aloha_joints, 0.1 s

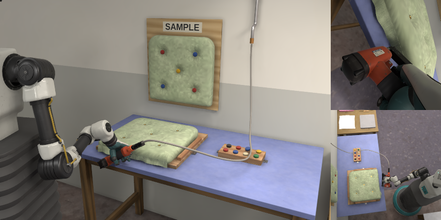R joints -14 11 109 -11 -72 -2, 324 -356 16, -22 -38 -90, 97 -3 -23, 30, tips 25 41 89, 9 125 112, 6 47 82, -11 43 78, -26 42 60. Torso joints 451. Base. Camera -935 -853 749, 92 21 -32, 22 -98 -1
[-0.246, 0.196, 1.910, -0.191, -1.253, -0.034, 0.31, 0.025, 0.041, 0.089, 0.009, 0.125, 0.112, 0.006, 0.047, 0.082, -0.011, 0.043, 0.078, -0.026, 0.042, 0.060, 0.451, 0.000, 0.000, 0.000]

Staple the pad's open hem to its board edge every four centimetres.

[-0.251, 0.199, 1.921, -0.187, -1.258, -0.026, 0.15, 0.019, 0.047, 0.079, 0.018, 0.120, 0.118, 0.006, 0.043, 0.067, -0.009, 0.041, 0.057, -0.021, 0.036, 0.061, 0.452, 0.000, 0.000, 0.000]
